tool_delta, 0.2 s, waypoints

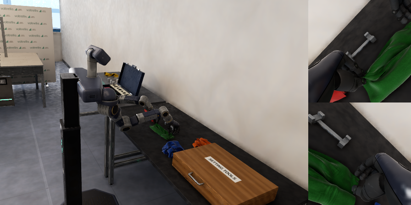R 214 908 1763, 0 100 0, 82 0 57, 21, tips 14 28 125, 22 65 126, 4 63 125, -13 65 122, -28 66 110. L 91 905 1923, 5 100 3, -94 6 -32, 0, tips 16 -40 125, 23 -52 126, 3 -47 126, -13 -47 122, -28 -49 109. Base. Camera 1799, 3 35 94, 100 -8 0

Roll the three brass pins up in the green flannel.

R500498504502501503508t500498500i499504500m500505500r500503500l501504499 L500500500t502478491i497513495m501506497r500500500l501500500 B500500500
